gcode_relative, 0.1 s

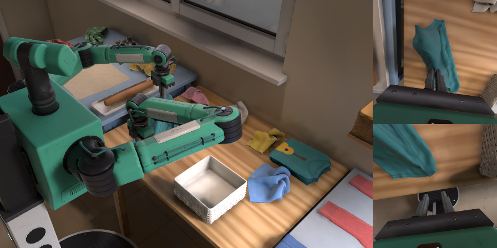R 371 -20 129, -1 1 -100, 0 -100 -1, 32. L 622 143 181, 0 0 -100, 0 -100 0, 5. Base. Camera -235 -946 1114, 53 58 -62, 74 -68 0

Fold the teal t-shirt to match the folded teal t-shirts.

T2 G91 G1 X0.4 Y-2.7 Z-3.5 A1.5 B-0.1 C0.0 S0.0
